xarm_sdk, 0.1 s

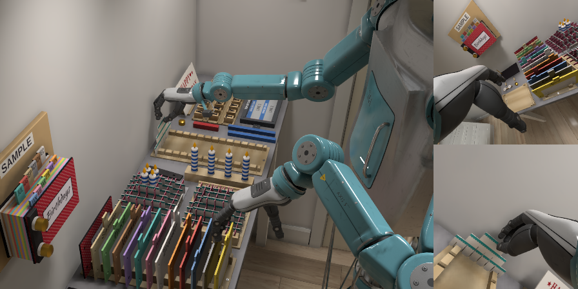R 611 -452 93, 43 -11 -89, 87 -23 45, 8, tips 15 35 125, 24 58 125, 6 59 125. L 390 230 267, 0 0 -100, -100 0 0, 96, tips 15 12 123, 21 -106 124, 4 -106 125. Base. Camera 480 1007 1016, -2 -82 -57, -100 0 3
right.set_servo_cartesian([611.1, -451.7, 92.8, 153.4, -0.1, 75.5])
right.set_gripper_position(72)
right.move_thumb(15.3, 35.3, 124.7)
right.move_index(24.2, 58.3, 125.4)
right.move_middle(6.3, 58.6, 125.0)
left.set_servo_cartesian([390.3, 230.0, 266.7, 180.0, 0.0, -90.0])
left.set_gripper_position(850)
left.move_thumb(15.2, 12.0, 123.1)
left.move_index(21.2, -105.7, 124.2)
left.move_middle(4.1, -106.2, 125.3)
base.move(0.0, 0.0, 0.0)

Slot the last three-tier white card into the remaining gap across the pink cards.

right.set_servo_cartesian([611.7, -452.1, 86.9, 151.7, -0.3, 75.5])
right.set_gripper_position(68)
right.move_thumb(15.5, 35.3, 124.8)
right.move_index(24.3, 58.5, 125.5)
left.set_servo_cartesian([390.4, 230.0, 266.6, 180.0, 0.0, -90.0])
